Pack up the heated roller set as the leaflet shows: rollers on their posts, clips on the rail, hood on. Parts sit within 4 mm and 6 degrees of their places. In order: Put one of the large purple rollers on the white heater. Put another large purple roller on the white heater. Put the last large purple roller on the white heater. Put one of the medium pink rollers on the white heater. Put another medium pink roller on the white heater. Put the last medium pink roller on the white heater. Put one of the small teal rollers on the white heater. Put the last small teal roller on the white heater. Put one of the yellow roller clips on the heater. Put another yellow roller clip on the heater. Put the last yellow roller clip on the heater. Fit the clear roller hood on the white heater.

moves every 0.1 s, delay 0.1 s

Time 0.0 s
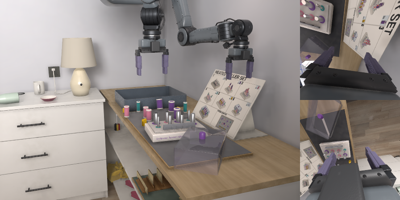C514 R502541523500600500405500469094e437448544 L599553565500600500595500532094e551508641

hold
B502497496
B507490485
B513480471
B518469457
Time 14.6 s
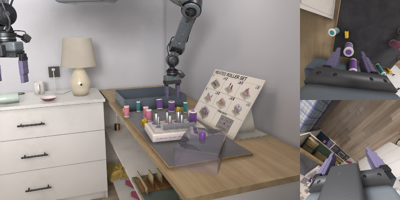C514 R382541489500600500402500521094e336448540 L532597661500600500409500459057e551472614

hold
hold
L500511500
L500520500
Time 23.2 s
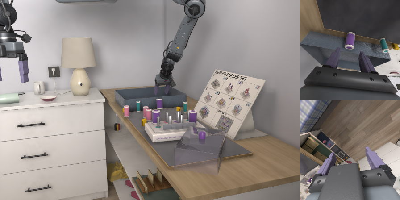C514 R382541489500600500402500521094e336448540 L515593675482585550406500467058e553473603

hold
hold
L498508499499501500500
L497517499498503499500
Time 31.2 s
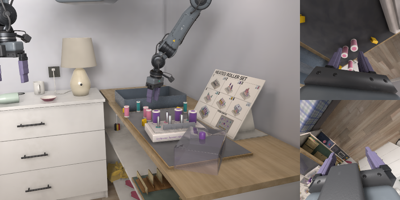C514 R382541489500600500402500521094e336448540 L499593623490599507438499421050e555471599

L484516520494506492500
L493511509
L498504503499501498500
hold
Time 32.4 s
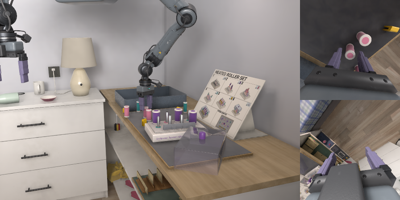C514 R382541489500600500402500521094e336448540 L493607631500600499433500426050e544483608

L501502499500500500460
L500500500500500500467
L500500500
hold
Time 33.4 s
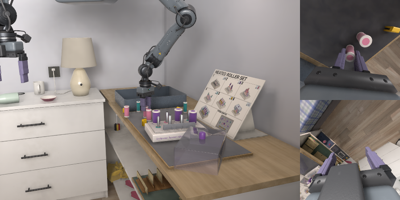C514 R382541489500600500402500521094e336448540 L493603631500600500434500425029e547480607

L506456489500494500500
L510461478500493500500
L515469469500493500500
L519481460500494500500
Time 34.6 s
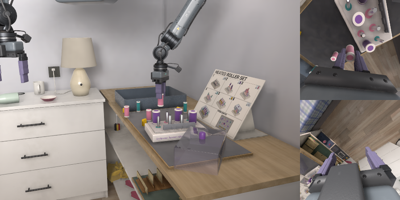C514 R382541489500600500402500521094e336448540 L515580585500600500458500409029e563447579

L514504473500496500500
L507503486
L503501495500499500500
hold
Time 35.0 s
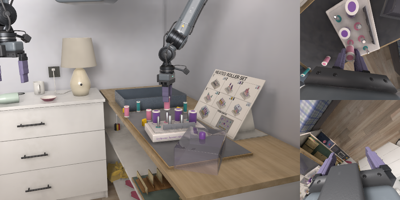C514 R382541489500600500402500521094e336448540 L520581575500600500462500407029e563447578

hold
L499505501
L499510501
L499511500
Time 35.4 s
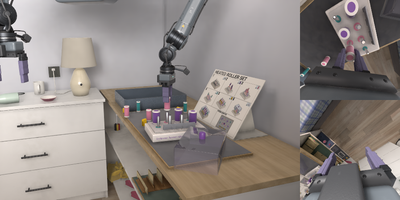C514 R382541489500600500402500521094e336448540 L520582575500600500463500407029e563449578

L500511500
L500516500
L499521500
L499522500
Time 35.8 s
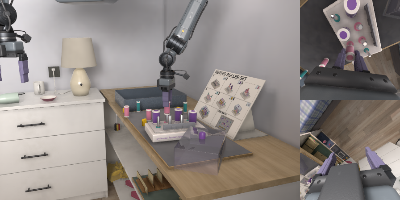C514 R382541489500600500402500521094e336448540 L520589575500600500463500407029e561455580

L500519501
L500513501
L500507500500500500510
L499503500500500500509
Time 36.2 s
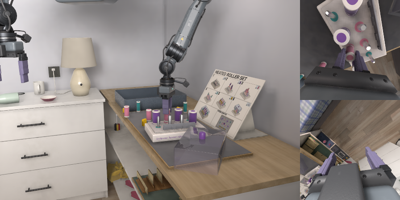C514 R382541489500600500402500521094e336448540 L520596575500600500463500407029e559460582

hold
L500501500
hold
hold
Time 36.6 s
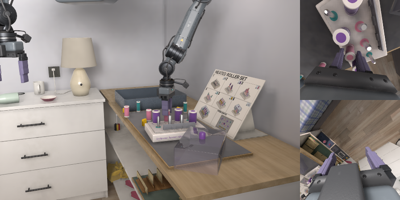C514 R382541489500600500402500521094e336448540 L520597575500600500463500407038e559461582

hold
hold
L500484501500500500512
L497469503
L488470514500501500500
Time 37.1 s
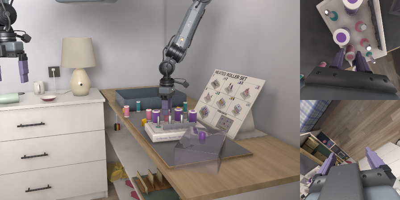C514 R382541489500600500402500521094e336448540 L520592575500600500463500407038e561455580

L476479527
L468490536500501500500
L466499537500502500500
L465505538
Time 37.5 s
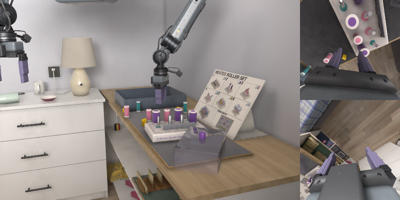C514 R382541489500600500402500521094e336448540 L509584587500600500461500408050e561457584

L466507538500501500500
L467508538500502500500e487529520
L467508538
L466508536499501500500
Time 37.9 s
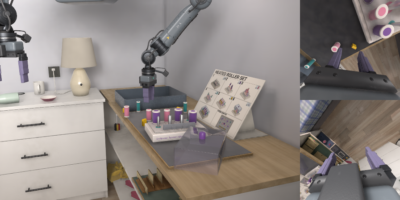C514 R382541489500600500402500521094e336448540 L495588604500600500459500409050e555470594

L466507538500501500500
L467507538500502500500
L467508537
L467509537500501500500
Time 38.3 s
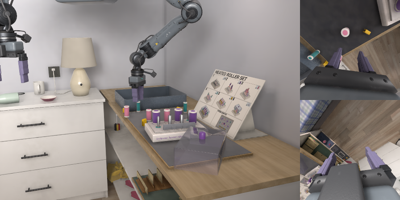C514 R382541489500600500402500521094e337448540 L480591621500600500457500410050e545482605

L468511535500502500500
L474513528
L481514521
L491509511
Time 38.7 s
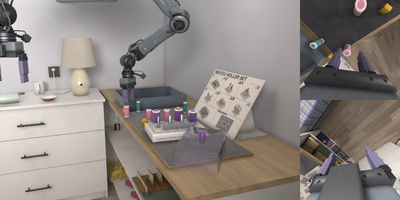C514 R382541489500600500402500521094e337448540 L468596635500600500455500411050e534491614

L497503503
hold
hold
L500510500
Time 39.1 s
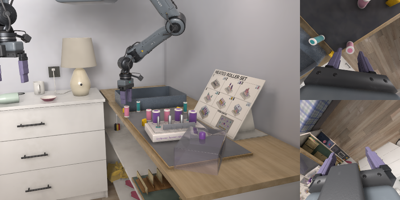C514 R382541489500600500402500521094e337448540 L466598636500600500455500411050e533492615

L500520500
L500522499
L500518500500500500460
L500512500500500500460
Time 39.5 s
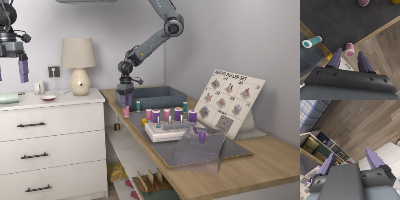C514 R382541489500600500402500521094e336448540 L466606636500600500455500411050e529494616

L500506501500501500460
hold
L500500500
L500499500500500500461
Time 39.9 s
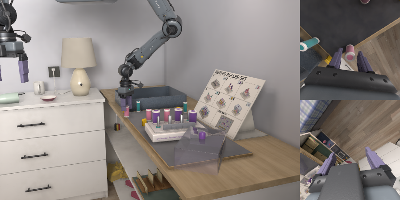C514 R382541489500600500402500521094e336448540 L466608636500600500454500411032e528495616

hold
L500500500
hold
hold
hold
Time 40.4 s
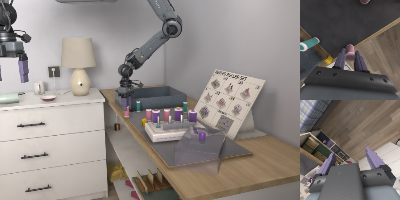C514 R382541489500600500402500521094e336448540 L466608636500600500454500411028e528495616

L500484500
L501466499
L505456496
L507453492
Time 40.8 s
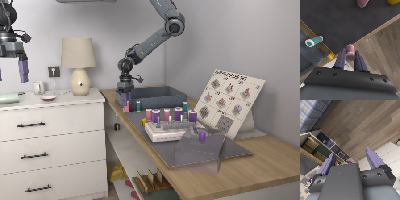C514 R382541489500600500402500521094e336448540 L467596636500600500454500411028e534491614

L512454485
L517459478
L523469470
L528480464
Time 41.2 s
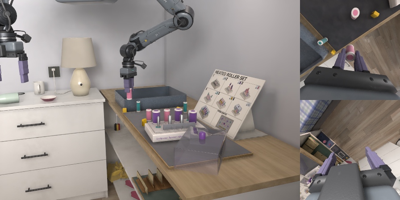C514 R382541489500600500402500521094e336448540 L472579629500600500454500411028e542485610

L531490459
L532497459
L532501459
L532501459
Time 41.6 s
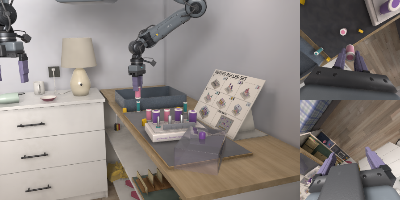C514 R382541489500600500402500521094e336448540 L487576609500600499454500411028e556468593

L531501459
L531501459
L532501459
L532501459
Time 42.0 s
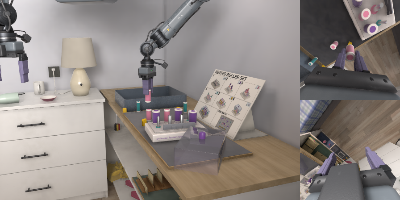C514 R382541489500600500402500521094e336448540 L501576590500600499454500411028e561455582

L531501460
L531502460
L531503459
L530505460
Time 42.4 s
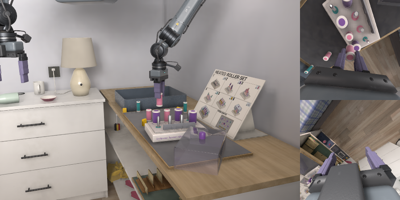C514 R382541489500600500402500521094e336448540 L513577574500600500454500411028e563448577

L525508468
L518511477
L509508487
hold
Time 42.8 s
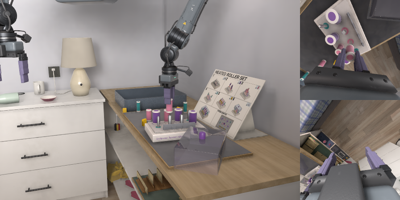C514 R382541489500600500402500521094e336448540 L522581561500600500454500411028e562447575

hold
hold
L500505501
L500510501
L499512501
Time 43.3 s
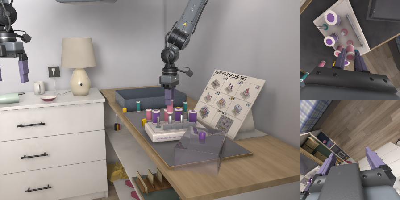C514 R382541489500600500402500521094e336448540 L522582561500600500454500411028e562448575

L499511500
L500516500
L500521500
L500522500
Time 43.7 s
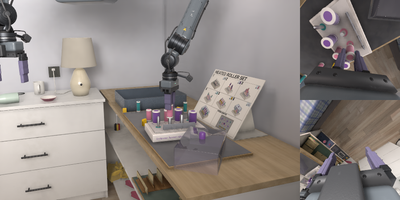C514 R382541489500600500402500521094e337448540 L522589561500600500454500411028e560455576

L500519500
L500513500
L500507500500500500510
hold
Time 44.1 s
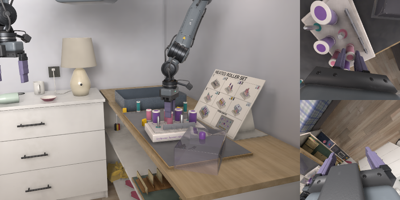C514 R382541489500600500402500521094e336448540 L522596561500600500454500411028e558461577

hold
hold
hold
hold
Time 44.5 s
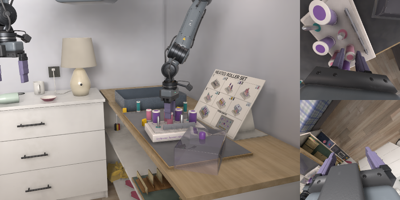C514 R382541489500600500402500521094e336448540 L522596561500600500454500411038e558461577

hold
hold
L499483500500501500511
L498466503500504500500
L495463515500510500500
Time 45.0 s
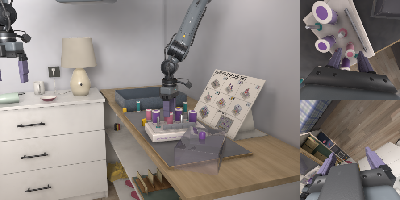C514 R382541489500600500402500521094e336448540 L522591561500600500453500412049e559459577

L487471531500515500500
L480487544500517500500
L478501548500518500500
L477510549501518501500
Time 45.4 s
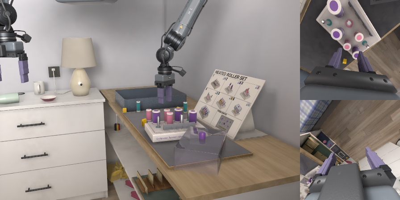C514 R382541489500600500402500521094e336448540 L515582578500600500432500427049e562450578

L477514548500517501500e494525513
L478515548500517500500
L478515548500517500500
L479517547500517500500
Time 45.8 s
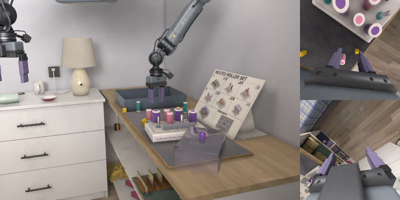C514 R382541489500600500402500521094e336448540 L505589599500600500415500447049e559462585

L479518546500517500500
L482519538500515500500
L487518527499512500500
L494511513499507500500
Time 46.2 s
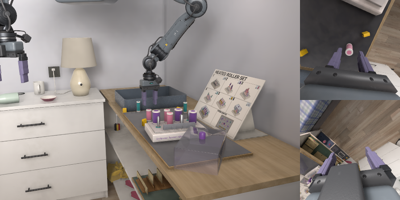C514 R382541489500600500402500521094e336448540 L498597616500600500406500467049e553475594

hold
L501500499
hold
L500502500
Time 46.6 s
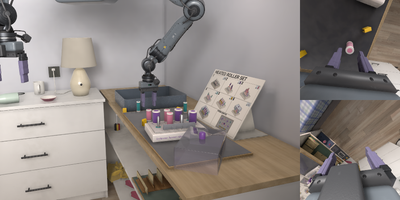C514 R382541489500600500402500521094e336448540 L497598617500600500405500469049e552476595

L500510500
L500519500
L500522501501500500500
L500518501501500500460
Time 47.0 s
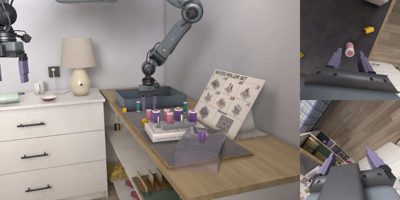C514 R382541489500600500402500521094e336448540 L497604617500600500405500469049e550478595

L500511500500500500460
L500505499500500500460
L500502499
L500501500500500500464
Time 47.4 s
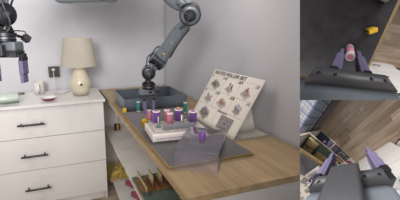C514 R382541489500600500402500521094e336448540 L498608617500600500405500469029e548481596

hold
hold
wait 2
L500485500
L500469499
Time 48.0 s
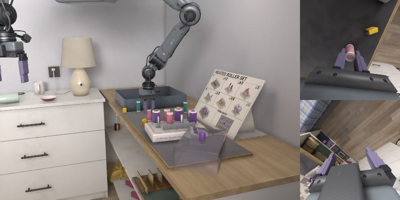C514 R382541489500600500402500521094e336448540 L498608617500600500405500469028e548481596

L504458496
L506454493
L510455488
L515458481
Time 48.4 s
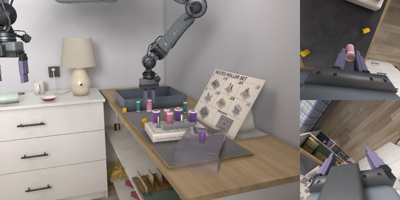C514 R382541489500600500402500521094e336448540 L499589615500600501405500469028e557467591

L520467473
L525476466
L527487462
L529495461
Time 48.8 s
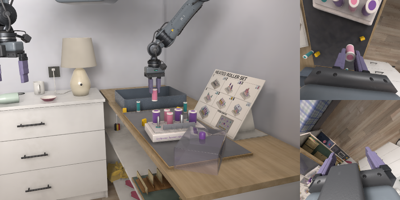C514 R382541489500600500402500521094e336448540 L508576602500600500405500469028e563450581

L530499460
L530499460
L530500460
L530501460
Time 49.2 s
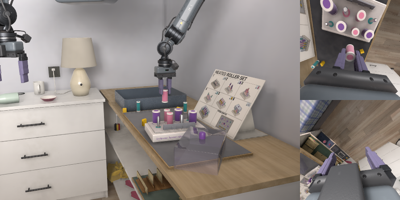C514 R382541489500600500402500521094e336448540 L519575587500600500405500469028e564442577

L529503460
L528506462
L522512470
L515515480
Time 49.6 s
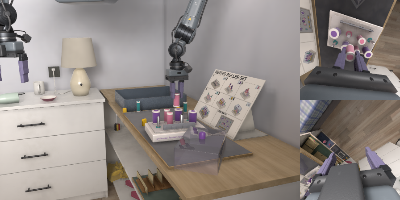C514 R382541489500600500402500521094e336448540 L532576569500600501405500469028e564437574

L507510491
L502503496
hold
hold
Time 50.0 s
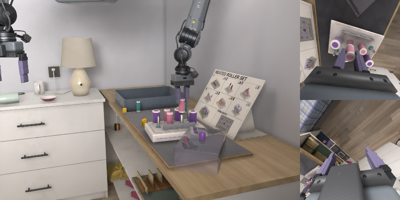C514 R382541489500600500402500521094e336448540 L536581563500600500405500469028e563441574

L500505501
L500510501
L500512501
L500512500
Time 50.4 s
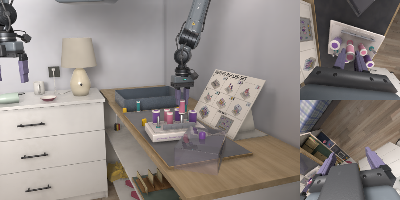C514 R382541489500600500402500521094e336448540 L536584564500600500405500469028e563444574

L500516500
L500520500
L500521500
L500519500
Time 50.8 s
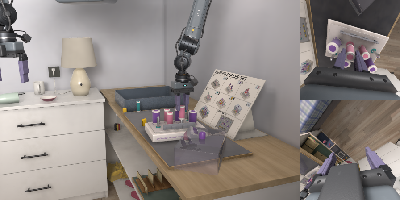C514 R382541489500600500402500521094e336448540 L536591564500600500405500469028e561452575

L500514500
L500508500500500499510
hold
L500501500
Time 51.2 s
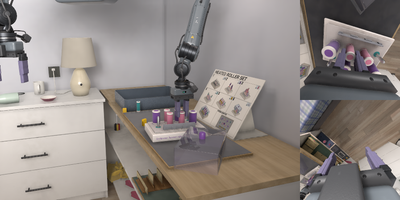C514 R382541489500600500402500521094e336448540 L536596564500600500405500469028e560455576

hold
hold
hold
L500483500500502500504
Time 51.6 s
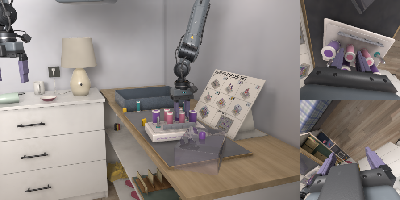C514 R382541489500600500402500521094e336448540 L536597564500600500405501469038e560456576

L501467503500505500500
L504462515500510500500
L504467530500515501500
L506480542500517501500
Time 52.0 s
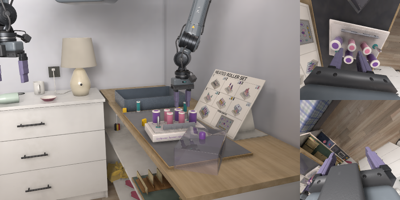C514 R382541488500600500402500521094e336448540 L537584568500600500402501480042e563445575

L507494549500518500500
L507504552500518500500
L507509552500518500500
L508510551499518500500
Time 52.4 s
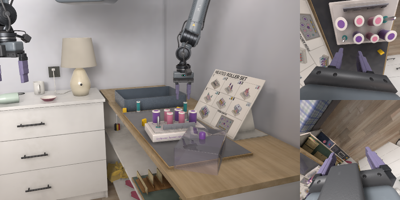C514 R382541489500600500402500521094e336448540 L541582592501600500401501511042e564441578

L507510551499518501500
L507509551500518500500
L508509551500518500500
L507510550500518500500
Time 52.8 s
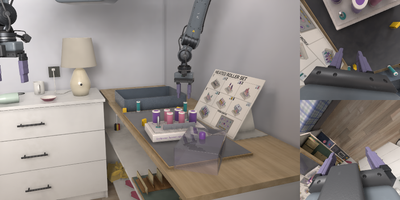C514 R382541489500600500402500521094e336448540 L544586612500600500406500534042e564447583

L507510550500518500500
L507510551500518500500
L508510552500517500500
L508511550500517500500e487527525
